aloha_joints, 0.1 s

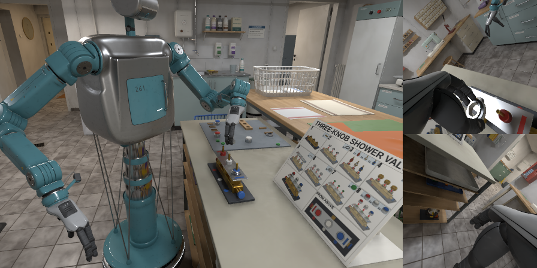R joints -28 48 9 102 45 -36 5, 331 -461 798, 0 0 -100, 100 0 0, 96, tips 15 -12 123, 21 106 124, 4 106 125. L joints 35 23 -25 102 57 -87 -31, 467 125 964, 0 0 -100, -39 92 0, 36, tips 15 -20 124, 24 -71 125, 7 -70 125. Torso joints 378. Base. Camera 915 -680 1337, -56 75 -36, 80 60 1
[0.612, 0.400, -0.441, 1.777, 0.987, -1.521, -0.538, 0.37, 0.015, -0.020, 0.124, 0.024, -0.071, 0.125, 0.007, -0.070, 0.125, -0.485, 0.833, 0.165, 1.780, 0.778, -0.628, 0.080, 1.00, 0.015, -0.012, 0.123, 0.021, 0.106, 0.124, 0.004, 0.106, 0.125, 0.378, 0.000, 0.000, 0.000]

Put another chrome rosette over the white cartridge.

[0.695, 0.305, -0.507, 1.650, 0.949, -1.495, -0.555, 0.22, 0.015, -0.026, 0.123, 0.023, -0.068, 0.124, 0.007, -0.067, 0.125, -0.486, 0.833, 0.166, 1.781, 0.779, -0.627, 0.079, 1.00, 0.015, -0.012, 0.123, 0.021, 0.106, 0.124, 0.004, 0.106, 0.125, 0.378, 0.000, 0.000, 0.000]
